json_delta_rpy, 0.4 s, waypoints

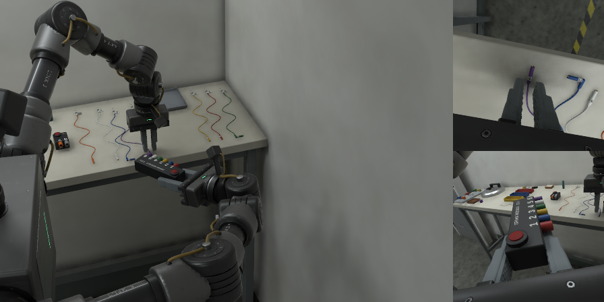R 400 278 178, -70 69 -18, 70 71 0, 36. L 376 656 23, -1 5 -100, -99 -13 0, 14. Camera 299 -1111 1175, 14 82 -55, 99 -17 -1

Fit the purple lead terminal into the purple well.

{"right": {"position": {"x": 1.1, "y": 0.8, "z": 0.2}, "rotation": {"roll": 0.1, "pitch": 0.1, "yaw": 0.0}, "grip": 0.00}, "left": {"position": {"x": 0.7, "y": 1.8, "z": -12.0}, "rotation": {"roll": 0.0, "pitch": -0.1, "yaw": -0.6}}}
